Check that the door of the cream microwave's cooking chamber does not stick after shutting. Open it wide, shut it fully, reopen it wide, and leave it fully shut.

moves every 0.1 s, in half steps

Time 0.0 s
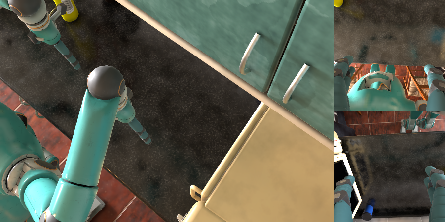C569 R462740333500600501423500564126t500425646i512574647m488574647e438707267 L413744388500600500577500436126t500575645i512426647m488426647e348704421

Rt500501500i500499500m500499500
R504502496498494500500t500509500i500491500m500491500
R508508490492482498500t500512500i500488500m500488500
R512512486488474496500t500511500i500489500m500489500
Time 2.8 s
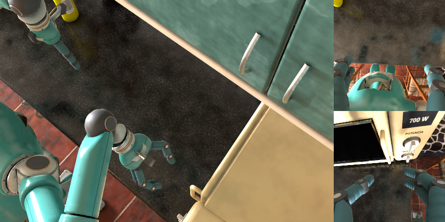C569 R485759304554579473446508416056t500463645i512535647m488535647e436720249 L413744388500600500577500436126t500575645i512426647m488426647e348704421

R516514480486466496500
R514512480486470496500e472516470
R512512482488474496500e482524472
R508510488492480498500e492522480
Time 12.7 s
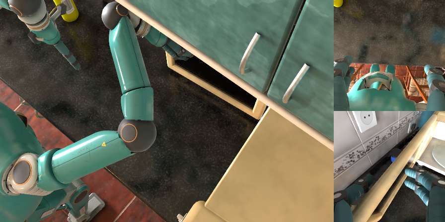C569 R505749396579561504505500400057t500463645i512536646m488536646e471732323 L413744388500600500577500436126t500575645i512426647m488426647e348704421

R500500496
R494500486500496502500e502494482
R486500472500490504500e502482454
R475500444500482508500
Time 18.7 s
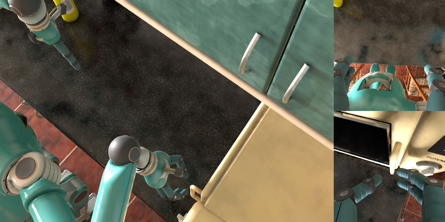C569 R498767298552584486474500404023t500480644i512520645m488521645e442740240 L413744388500600500577500436126t500575645i512426647m488426647e348704421

R532526484500506506500t500510497i500491498m500492498
R524518490502500504500t500498502i500500501m500500501
R518512492502500504500t500504499i500496499m500497499
R510506496t500511496i500491497m500491497
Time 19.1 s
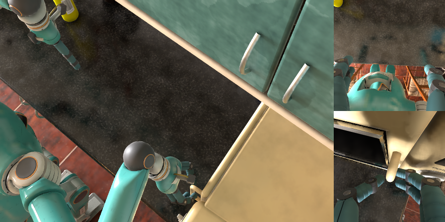C569 R503770296548586486472500404017t500483644i512516645m488518645e441740240 L413744388500600500577500436126t500575645i512426647m488426647e348704421

Rt500501500i500499500m500499500
Rt500494503i500504502m500503502
Rt500490504i500507503m500505503
Rt500500502i500499501m500499501
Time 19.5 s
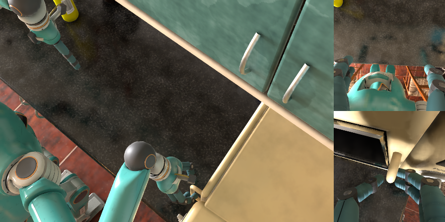C569 R503771296548586486472500404020t500481645i512518647m488518646e442740240 L413744388500600500577500436126t500575645i512426647m488426647e348704421

Ri500496500m500496500
Rt500505500i500495500
Rt500505500i500495500m500496500
Rt500505500i500495500m500496500
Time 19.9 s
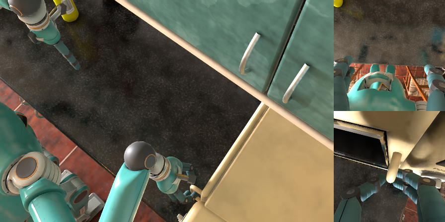C569 R503771296549586486472500404009t500487646i512512647m488513646e442740240 L413744388500600500577500436126t500575645i512426647m488426647e348704421

Rt500505500i500495500m500496501
Rt500505500i500495500m500496500
Rt500501500i500499500m500499500
Rt500511494i500492496m500492496
Rt500521488i500484492m500485492
Rt500527483i500479488m500480489
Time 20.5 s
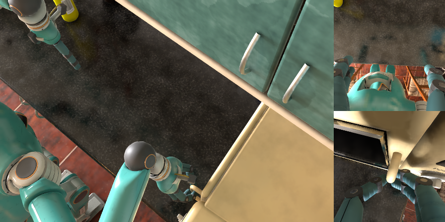C569 R503771296548586486472500404002t500491645i512508646m488510646e442740240 L413744388500600500577500436126t500575645i512426647m488426647e348704421

R494500504i500480489m500480490
R488500508i500481490m500479490
R478500516t500525485
R468498526
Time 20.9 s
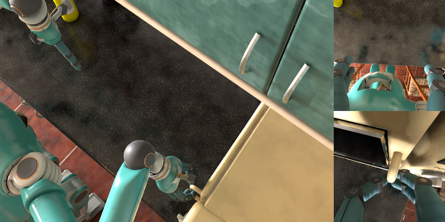C569 R503771297549586485472500404001t500492644i512508646m488511646e442739241 L413744388499600500577500436126t500575645i512426647m488426647e348704421

R456498538500500502500
R458498538
R458498542e528502522
R456498546502500498500e530498528
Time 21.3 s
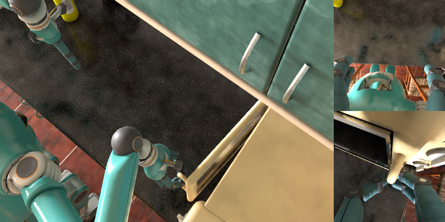C569 R494771306548587485471499404000t500492644i512506646m488511646e447739245 L413744388500600500577500436126t500575645i512426647m488426647e348704421

R460498542e524492526
R472498530e516490520
R484498514
Rt500526484i500484491
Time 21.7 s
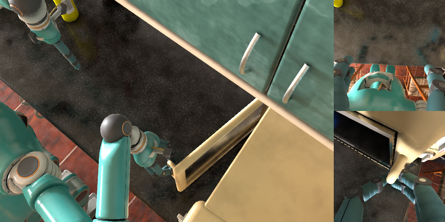C569 R488771313548587485471500404000t500491645i512506645m488511646e451737249 L413744388500600500577500436126t500575645i512426647m488426647e348704421

hold
hold
Rt500520489i500488494m500484493
Rt500507497i500496498m500494498
Rt500499500i500501500m500501500
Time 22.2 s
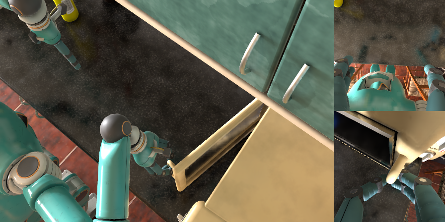C569 R488771313548587485471500404001t500490645i512507646m488510646e451737249 L413744388500600500577500436126t500575645i512426647m488426647e348704421

Rt500498500i500502500m500502500
Rt500498499i500503499m500504500
Rt500497499i500504500m500505500
Rt500488499i500516500m500513500
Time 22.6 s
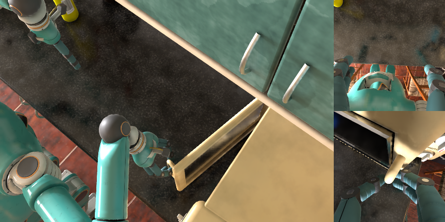C569 R488771312548586486471500404010t500486645i512510646m488515646e451737249 L413744388500600500577500436126t500575645i512426647m488426647e348704421

R500500500t500477500i500523501m500520501
Rt500478500i500523501m500520501
Rt500486500m500513500
Rt500495500i500508500
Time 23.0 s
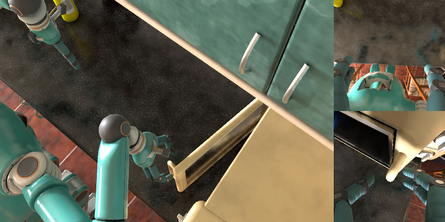C569 R488771313548586486471500404054t500463645i512534647m488535647e451737249 L413744388500600500577500436126t500575645i512426647m488426647e348704421

hold
R498498500m500501500
R488492504
R478484510500496500500e502490506
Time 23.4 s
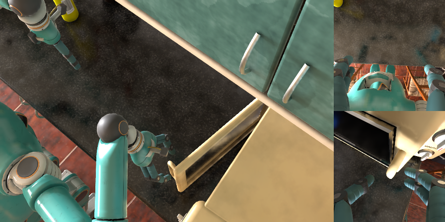C569 R486769313548586486472500404056t500463645i512536647m488536646e451737249 L413744388500600500577500436126t500575645i512426647m488426647e348704421

R476464512500490500500e500486508
R480444514498486498500e502484510
R490430514498478494500e500486510
R504422514500470490500e496486504
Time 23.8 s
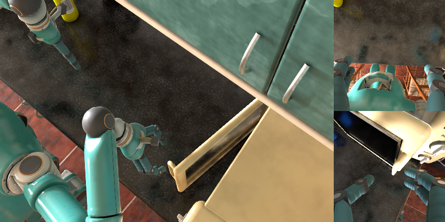C569 R483757317553585492486500401056t500463645i512536647m488536646e451734251 L413744388500600500577500436126t500575645i512426647m488426647e348704421

R514422512500466490500e490486498
R522426512500466490500e488486498
R536432510500466488500e494494498
R552438509502466488500
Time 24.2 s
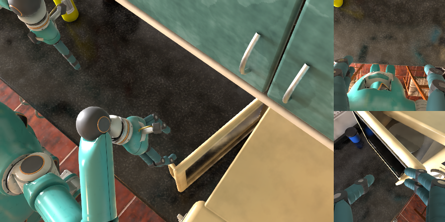C569 R490740319560580507511500401056t500463645i512536647m488536646e450732251 L413744388500600500577500436126t500575645i512426647m488426647e348704421

R566460503502466488500
R576484495502466488500
R576500489502470488500
R572512487504476490500
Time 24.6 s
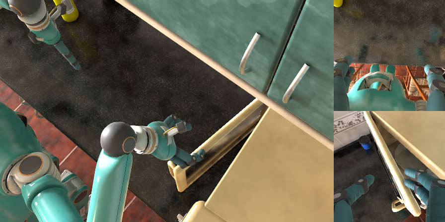C569 R506737319562575523534500406056t500463645i512536647m488536646e446732247 L413744388500600500577500436126t500575645i512426647m488426647e348704421

R554532495502484494500
R532548504500490496500
R510552510500496498500
R490546518
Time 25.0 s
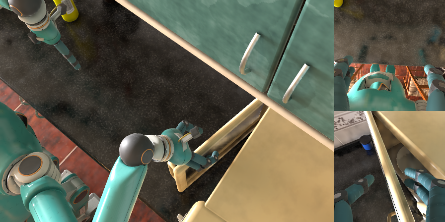C569 R511747320563573527540499408056t500463645i512536647m488536646e442733244 L413744388500600500577500436126t500575645i512426647m488426647e348704421

R470528538500504500500e512502508
R455510562502506500500e536504528
R449502583502504498500e556504545
R453500591e573510563
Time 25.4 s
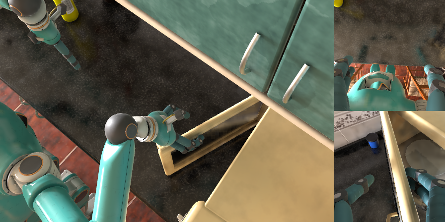C569 R502749334564572526538500407056t500463645i512536647m488537647e449734249 L413744388500600500577500436126t500575645i512426647m488426647e348704421

R459500594
R467502598500500500500
R479500602502504498500e593542631
R487500604502510496500e574530643
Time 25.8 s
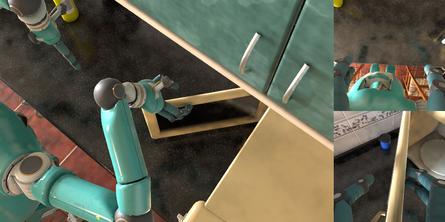C569 R496749356565572525535500406056t500463645i512536646m488536647e469741272 L413744388500600500577500436126t500575645i512426647m488426647e348704421

R493500606502514494500e548510642
R501502608502516492500e525494628
R511500606502520490500e507476612
R521500602502522490500e495470606
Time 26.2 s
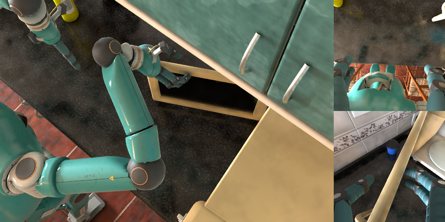C569 R498749379572568516522499402056t500463645i512536646m488536647e476740301 L413744388500600500577500436126t500575645i512426647m488426647e348704421

R529500596504522488500e485466596
R533502588504522488500e479466586
R529500562502518490500e479470564
R520500538502512492500e482476540
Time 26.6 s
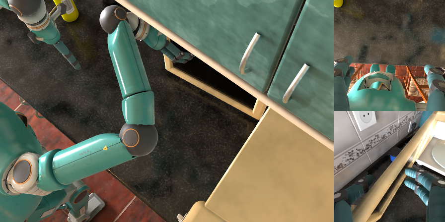C569 R504749395579562505506499400057t500463645i512536646m488536647e472732320 L413744388500600500577500436126t500575645i512426647m488426647e348704421

R510502516500506496500e490488518
R504502504
hold
hold
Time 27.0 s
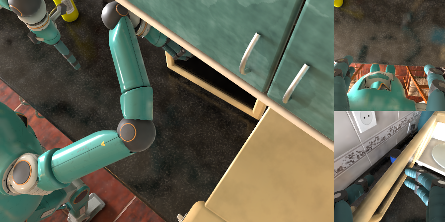C569 R505749396579561503505499400056t500463645i512536646m488536647e471731323 L413744388500600500577500436126t500575645i512426647m488426647e348704421

R494500486500494502500
R484500470500490506500
R475500444500482510500
R469498420498476512500
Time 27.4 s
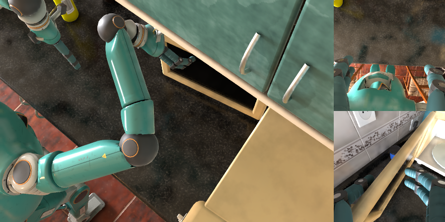C569 R501749387575565511515500401057t500463645i512536646m488536647e472731314 L413744388500600500577500436126t500575645i512426647m488426647e348704421

R469498404498476512500
R475500398498478512500
R485500396496480510500
R493500394496482508500
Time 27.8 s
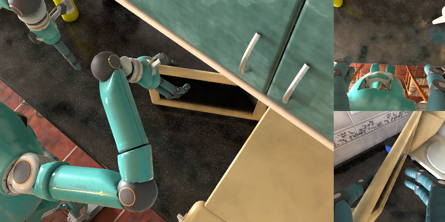C569 R496749365568570522531500405057t500463645i512536646m488536647e472733287 L413744388500600500577500436126t500575645i512426647m488426647e348704421

R503500394498484506500
R511500394498488506500
R521500398498494504500
R529500402
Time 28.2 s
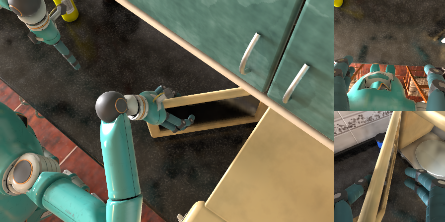C569 R498749343564572526538500408057t500463645i512536646m488536647e463738262 L413744388500600500577500436126t500575645i512426647m488426647e348704421

R539500404498500502500
R547500407e455526436
R549502417500500504500
R547498433
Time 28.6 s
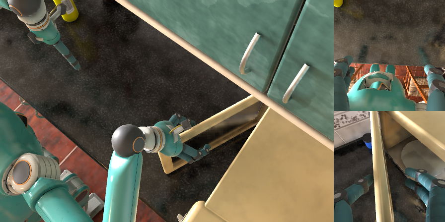C569 R508749323563573526538500408057t500463645i512536646m488536647e452743247 L413744388500600500577500436126t500575645i512426647m488426647e348704421

R540490454498496500500
R526476470498492500500
R508454486500498502500
R490440500500506502500
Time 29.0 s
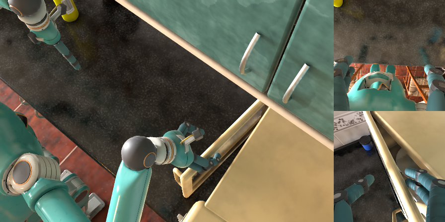C569 R512742318562574527540500409057t500463645i512536646m488538647e451744246 L413744388500600500577500436126t500575645i512426647m488426647e348704421

R468448518498516502500
R448462533498524504500
R430486543498520504500
R422510545498512502500
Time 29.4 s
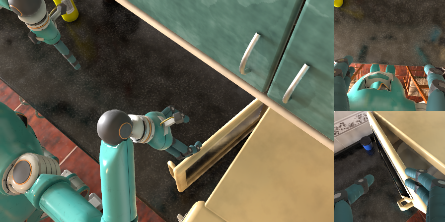C569 R500736325563576518528500404057t500463645i512536646m488536647e458739255 L413744388500600500577500436126t500575645i512426647m488426647e348704421

R434532535498506502500
R456548520
R486562500500502502500e484514472
R510564480500500502500e472522456
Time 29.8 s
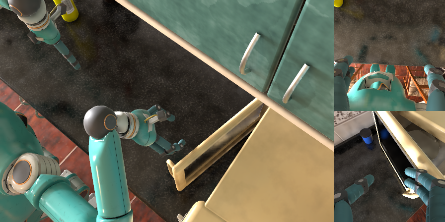C569 R493747328563576516525499403057t500463645i512536646m488536647e458739255 L413744388500600500577500436126t500575645i512426647m488426647e348704421

R526546466e465524452
R534524458500496502500
R536510458500494500500
R536506460500494500500
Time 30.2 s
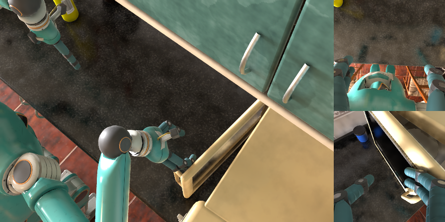C569 R500753319562577518529500404056t500463645i512536646m488536647e450744246 L413744388500600500577500436126t500575645i512426647m488426647e348704421

R532502464500494500500
R528500468
R524500474500496500500
R522500478e494510492
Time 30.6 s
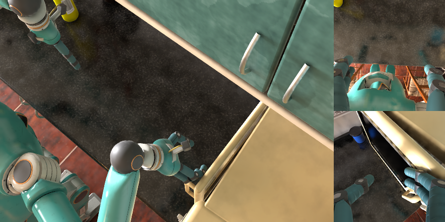C569 R506753312561577520532500405056t500463645i512535646m488536647e446746241 L413744388500600500577500436126t500575645i512426647m488426647e348704421

R522500480500498500500
R524500482
R524502484i500506501
R522502486500498500500i500510501
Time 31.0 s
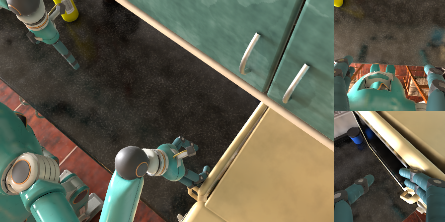C569 R508752310561577520532500405051t500463645i512525645m488536647e445747240 L412744388500600500577500436126t500575645i512426647m488426647e348704421

R512500494i500514501
R494496504i500517501
R470488516i500519501
R450482525i500516501
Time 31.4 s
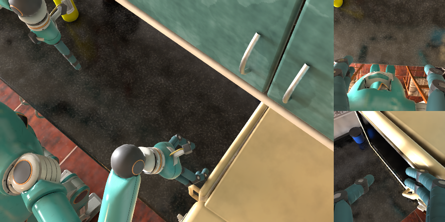C569 R504751312561577521533500405059t500463645i512541647m488536647e445746241 L413744388500600500577500436126t500575645i512426647m488426647e348704421

R452484527i500502500
R468490518i500495500e514500510
R486496508i500493500
R496498502i500495500
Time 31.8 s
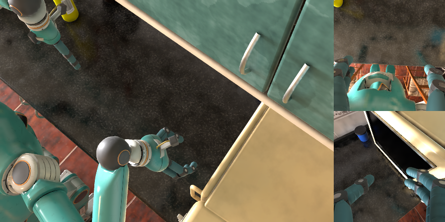C569 R498749315561577521533500406057t500463645i512538647m488536647e447746242 L413744388500600500577500436126t500575645i512426647m488426647e348704421

Ri500497500
hold
Rt500495500i500504500m500504500
R494498504t500487500i500512500m500513500
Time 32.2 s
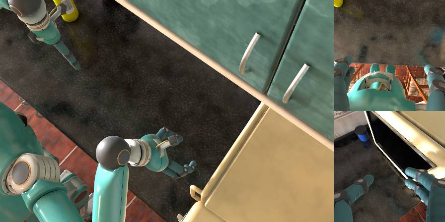C569 R498749315561577521533500406061t500461645i512538647m488538647e448746243 L413744388500600500577500436126t500575645i512426647m488426647e348704421

R482494508t500479500i500520500m500521500
R466486516t500475500i500524500m500526500
R452480525t500474500i500523500m500523500
R446478527t500481499m500514500
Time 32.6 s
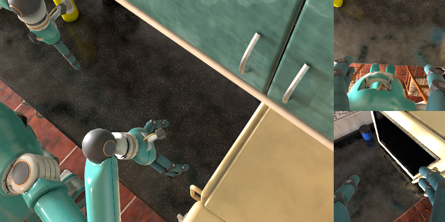C569 R490745319561577521533500406119t500430646i512566647m488567647e450744245 L413744388500600500577500436126t500575645i512426647m488426647e348704421

R450480525t500491500i500511499m500510499
R462486518500500500500t500497500
R476492512
R490496504i500501500
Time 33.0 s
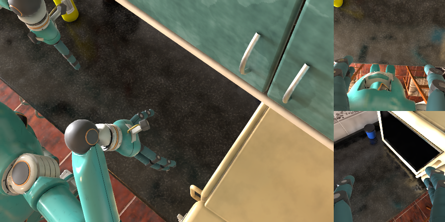C569 R483743323561577521533500406126t500425646i512574646m488574646e454741250 L413744388500600500577500436126t500575645i512426647m488426647e348704421

hold
R500500500
hold
hold
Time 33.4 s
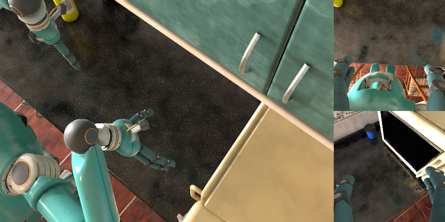C569 R482742323561577521533500406126t500425646i512574647m488574646e454741250 L413744388500600500577500436126t500575645i512426647m488426647e348704421

hold
hold
hold
hold
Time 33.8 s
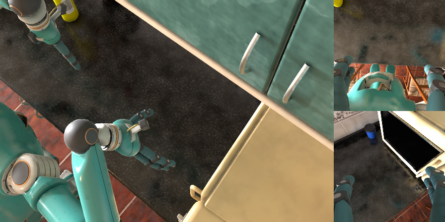C569 R482742323561577521533500406126t500425646i512574647m488574646e454741250 L413744388500600500577500436126t500575645i512426647m488426647e348704421

done
